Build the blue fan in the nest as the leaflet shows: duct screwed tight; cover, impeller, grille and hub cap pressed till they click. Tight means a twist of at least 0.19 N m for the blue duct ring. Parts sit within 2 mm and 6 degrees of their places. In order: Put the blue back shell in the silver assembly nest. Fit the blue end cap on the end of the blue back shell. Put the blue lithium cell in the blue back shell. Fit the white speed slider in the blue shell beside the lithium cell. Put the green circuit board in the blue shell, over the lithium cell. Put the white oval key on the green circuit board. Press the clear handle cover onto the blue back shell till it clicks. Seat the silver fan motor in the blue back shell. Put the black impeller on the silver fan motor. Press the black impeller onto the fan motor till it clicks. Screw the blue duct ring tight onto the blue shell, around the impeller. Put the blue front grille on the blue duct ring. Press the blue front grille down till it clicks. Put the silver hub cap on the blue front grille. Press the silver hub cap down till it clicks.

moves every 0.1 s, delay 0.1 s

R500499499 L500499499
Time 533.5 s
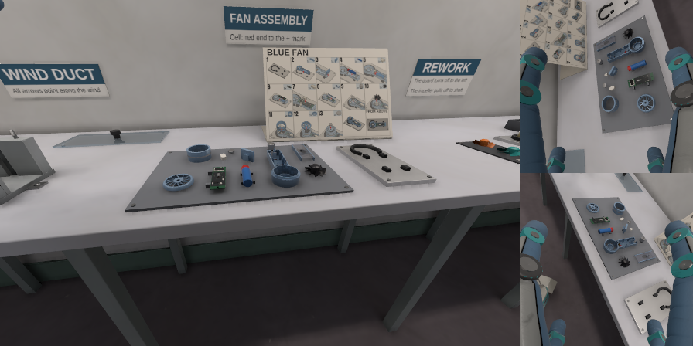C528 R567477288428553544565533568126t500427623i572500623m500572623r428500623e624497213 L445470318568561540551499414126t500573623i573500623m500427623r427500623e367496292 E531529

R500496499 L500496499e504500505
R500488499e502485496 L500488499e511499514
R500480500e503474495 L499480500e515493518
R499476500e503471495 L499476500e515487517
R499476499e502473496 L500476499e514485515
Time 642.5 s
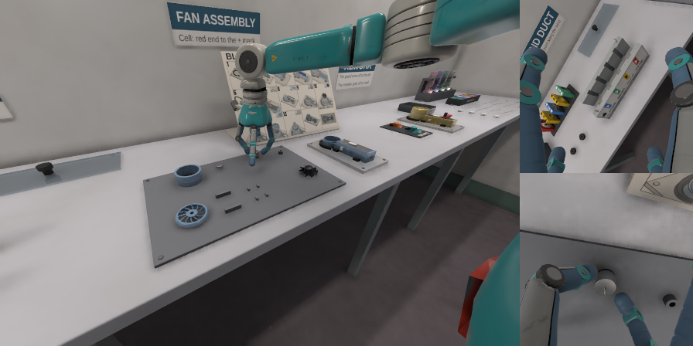C531 R498555373500600500600500492028t500479623i596500608m500520623r406500610e562491340 L396469211487561578599499517126t500573623i573500623m500427623r427500623e385501142 E462532

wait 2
Rt500506500m500496500r498500498
hold
Rm500495500
Rt500506500m500495500
Rt500506500m500495500
Rt500502499m500498499
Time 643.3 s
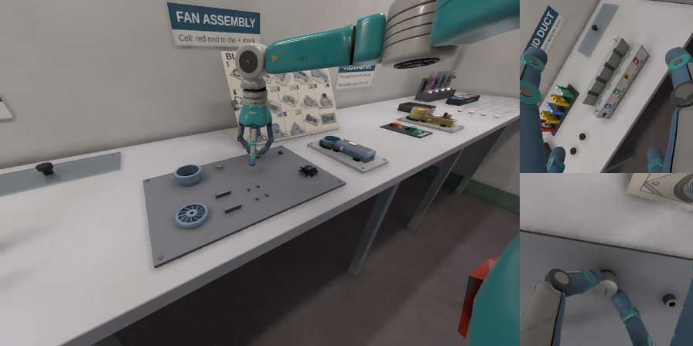C531 R498555373500600500600500492017t500486624i596500608m500516624r406500611e562491340 L396469211487561578599499517126t500573623i573500623m500427623r427500623e385501142 E462532

Rt500505497i499500502m500492496r498500498
Rt500509494i496500503m500485492r501500501
Rt500511493i495500504m500483490r504500503
Ri493500506r505500504
R501494499t500511494i494500504m500483491r506500504
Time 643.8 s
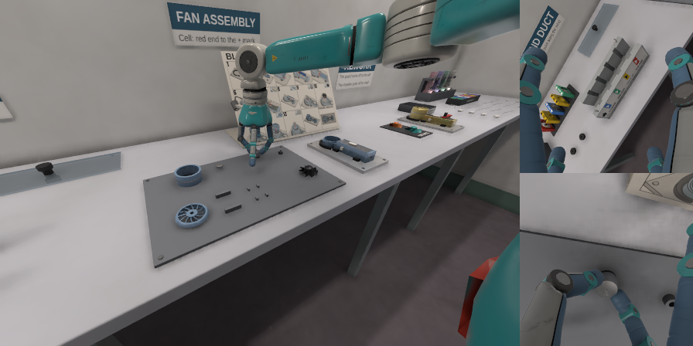C531 R498555373500600500600500492014t500487623i590500614m500515622r410500614e562491340 L396469211487561578599499517126t500573623i573500623m500427623r427500623e385501142 E462532

R501485500i496500503m500484492r506500504
R506472502503500502500
R515460504510500506500i496500503r506500503
R524458506518500509500i498500501r505500503
R529466506526500512500r505500503
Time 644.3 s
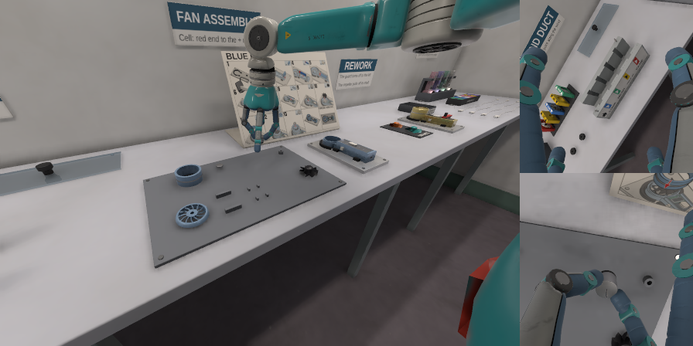C531 R504541375493599515599509492014t500487623i584500618m500515623r418500619e575483341 L396469211487562578599499517126t500573623i573500623m500427623r427500623e385501142 E462532

R535473507527500510500r505500503
R543476510523500506500
R549482514516501501500
R553489517508502497500
R555497518501502494500
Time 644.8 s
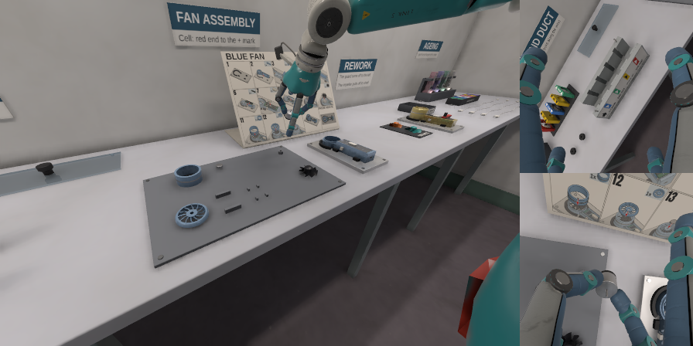C531 R527530382486586549598518496014t500487623i580500620m500515623r422500621e601472331 L396469211487561578599499517126t500573623i573500623m500427623r427500623e385501142 E462532

R555504518497501492500
R551511517488501492500
R543516516476501493500
R534522514470500496500
R527530511471500498500
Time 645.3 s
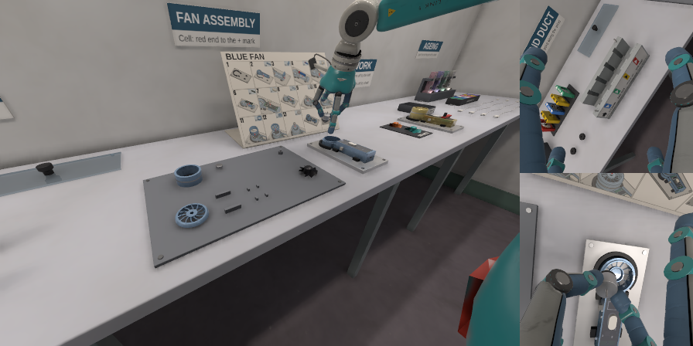C531 R552537390497598521600505492014t500487623i580500620m500515623r423500622e604470329 L396469211487561578599499517126t500573623i573500623m500427623r427500623e385501142 E462532

R520531507479500499500
R511526503490500499500
R505517500
R502507500
hold
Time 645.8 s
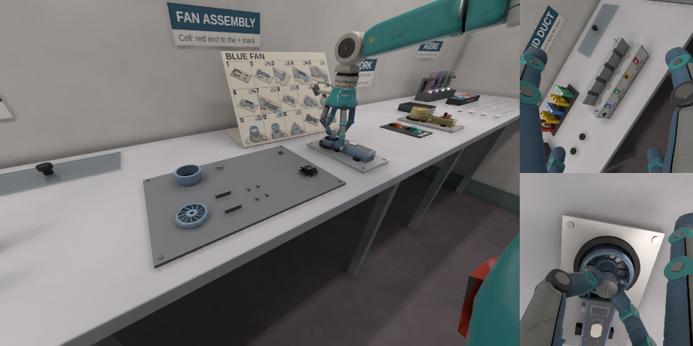C531 R558550392498600501600502491014t500487623i580500620m500515623r423500622e598478333 L396469211487561578599499517126t500573623i573500623m500427623r427500623e385501142 E462532

hold
hold
R499502500500499500500
R499505500
R499505500
R500503499
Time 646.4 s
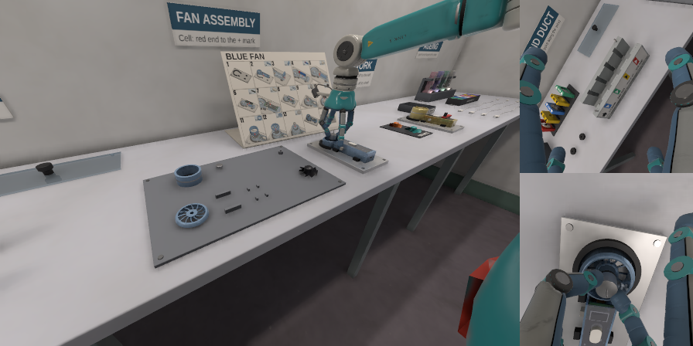C531 R558551392498600501600502492014t500487623i580500620m500515623r423500622e598479333 L396469211487562578599499517126t500573623i573500623m500427623r427500623e385501142 E462532

hold
hold
hold
R500500500501500499500
R500501500
R500502500
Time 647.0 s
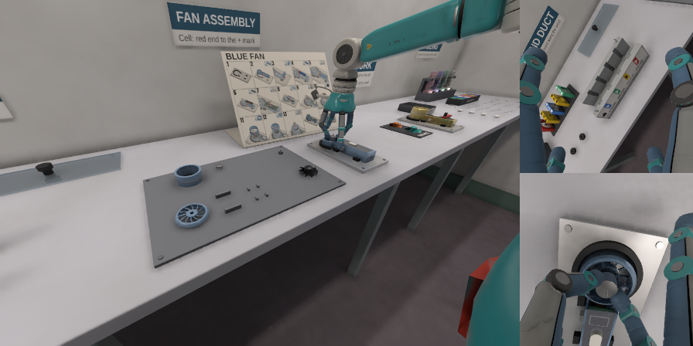C531 R558552392499600502600501492014t500487623i580500620m500515623r423500622e597480333 L396469211487561578599499517126t500573623i573500623m500427623r427500623e385501142 E462532

R501502500
R501502499
R500503499
R500504499
R500504500
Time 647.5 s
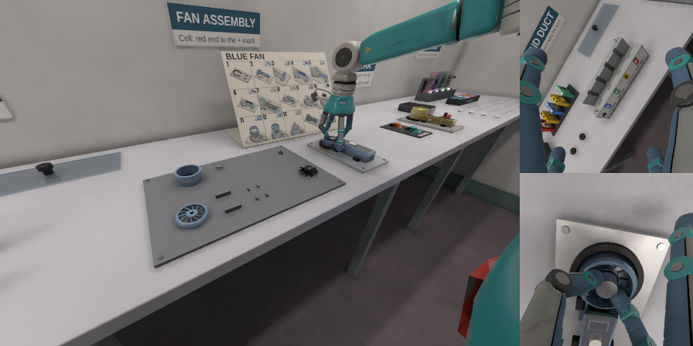C531 R558554392499600502600501492014t500487623i580500620m500515623r423500622e597480333 L396469211487561578599499517126t500573623i573500623m500427623r427500623e385501143 E462532

hold
hold
R501501499t500508496i503500498m500488494
R501499499t500503499i501500499m500496498
R501498500t500499500i501500500m500501500
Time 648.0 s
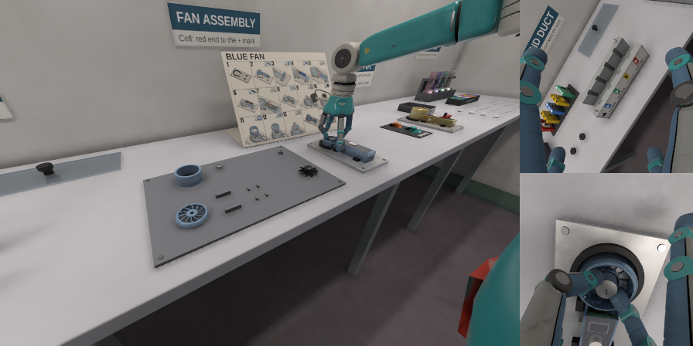C531 R558554392499600502600501492015t500486623i580500621m500514622r423500622e597480333 L396469211487561578599498517126t500573623i573500623m500427623r427500623e385501142 E462532

Rt500498500m500502500
R500496499t500497499i502500499m500503500
R500494499m500503500
R500491500t500497500i503500498m500503500r497500498
R500491500i507500496m500501500r491500495
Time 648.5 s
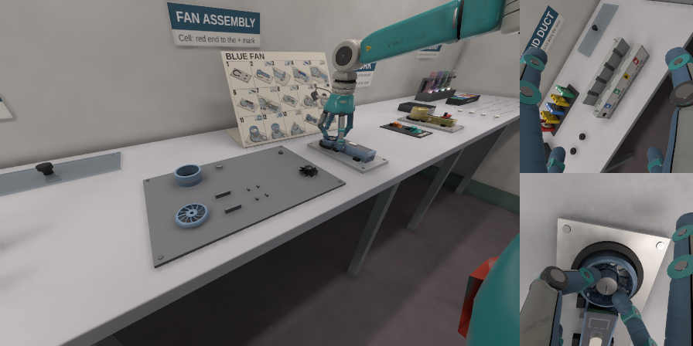C531 R558552392499600502600501492022t500483623i581500620m500518622r423500621e598479333 L396469211487561578599499517126t500573623i573500623m500427623r427500623e385501142 E462532

R500494500i506500496m500501500r489500493
Ri510500493r489500493
Ri507500495r491500493
Ri510500492m500501501r491500493
Rt500504500i508500493m500497501r493500494
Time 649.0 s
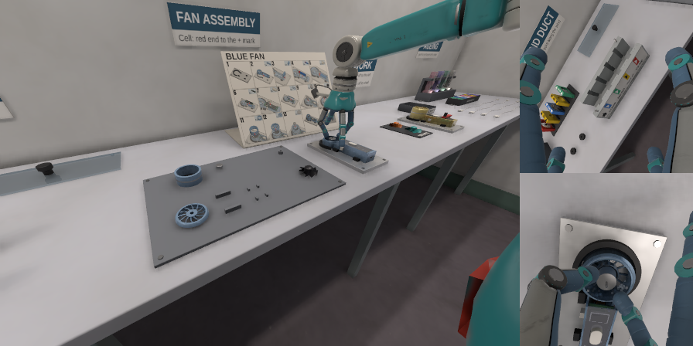C531 R558551392499600502600501492024t500482623i590500614m500519623r409500612e598479333 L396469211487561578599499517126t500573623i573500623m500427623r427500623e385501142 E462532

R501498500499500500500t500505500i506500495
R502497500498500499500m500495500
Rt500502499i502500498m500495498
Rt500506497i499500500m500490495r502500502
Rt500502500i501500499m500497499r500500501
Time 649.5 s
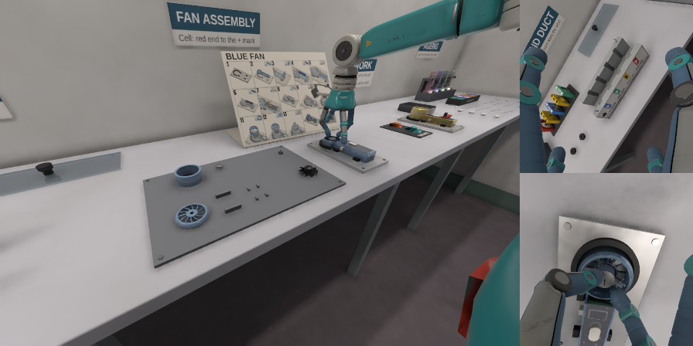C531 R558550392500600500600500492012t500487622i595500610m500513622r404500609e597479333 L396469211487561578599499517126t500573623i573500623m500427623r427500623e385501142 E462532

R501500499t500505498i499500501m500493497r502500502
R500503500t500507497i496500503m500490495r505500504
R500505500t500497501i501500499m500503502r499500499
R500504500
R501502499t500493504m500509505r497500497
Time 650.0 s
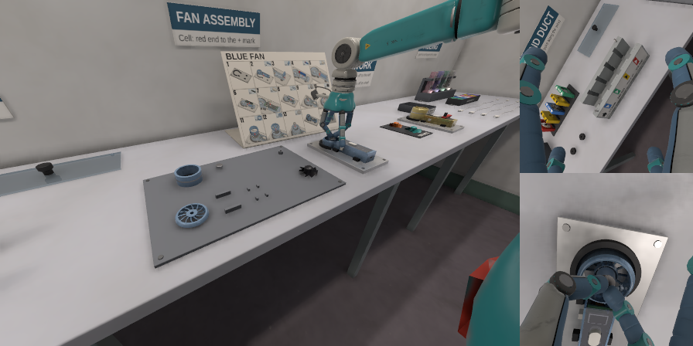C531 R558552392500600500600500492005t500490621i595500610m500508621r407500612e597480333 L396469211487561578599499517126t500573623i573500623m500427623r427500623e385501142 E462532

R501502499m500507503r497500497
R501502500t500499501m500506503r497500497
R501503500m500507504r498500498
R501504499t500501499m500508504r498500498
Rm500509504r498500498
Rr495500496
Rm500510505
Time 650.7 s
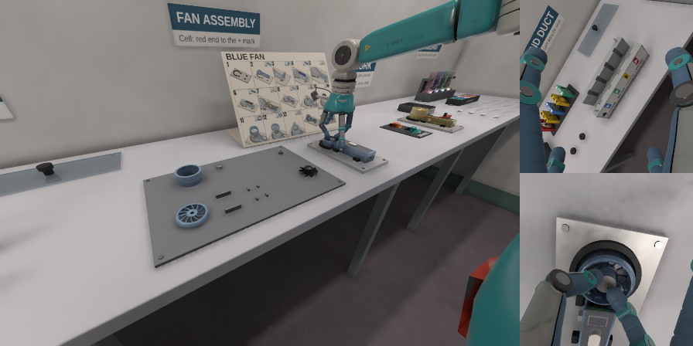C531 R558552392500600501600500492009t500487623i596500608m500509621r409500613e597480334 L396469211487561578599499517126t500573623i573500623m500427623r427500623e385501143 E462532

Rm500511505
Rm500512506
R501503499
R501501499m500513506
R502498499m500514506
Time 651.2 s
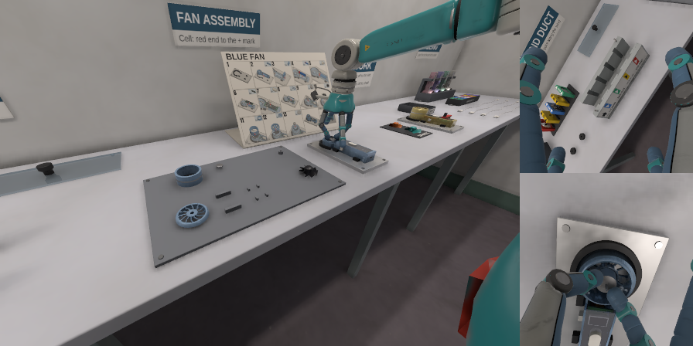C531 R558552392500600501600500492011t500487623i596500608m500511622r404500609e597480334 L396469211487561578599498517126t500573623i573500623m500427623r427500623e385501143 E462532

R502496500
R501493500m500506502
R500490500m500497499
R500491499m500493497
Rm500493497
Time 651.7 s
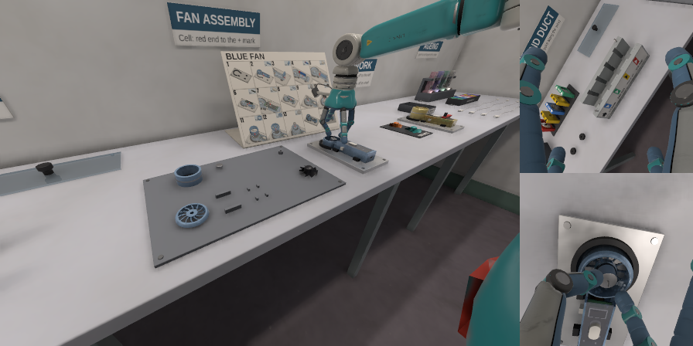C531 R558549392500600500600500492018t500487623i596500608m500518625r404500609e597478333 L396469211487561578599499517126t500573623i573500623m500427623r427500623e385501142 E462532

R500498500m500495498
hold
hold
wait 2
R501502500
R501505500
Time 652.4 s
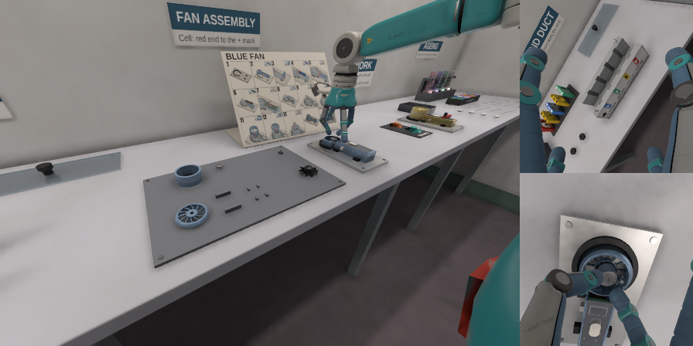C531 R558549392500600500600500492013t500487623i596500608m500514623r404500609e597478333 L396469211487561578599499517126t500573623i573500623m500427623r427500623e385501142 E462532

R501507499
R500506499
R500504499
R500503500
R500503500
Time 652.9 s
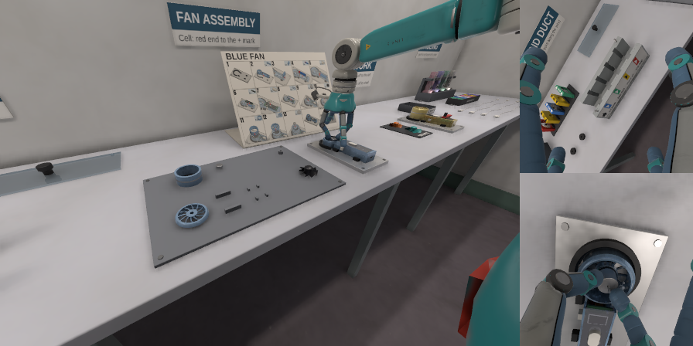C531 R558552392500600500600500492013t500487623i596500608m500513623r404500609e597480333 L396469211487561578599499517126t500573623i573500623m500427623r427500623e385501142 E462532

R500504500499500500500
R500505500
hold
R499505499
Rt500501500
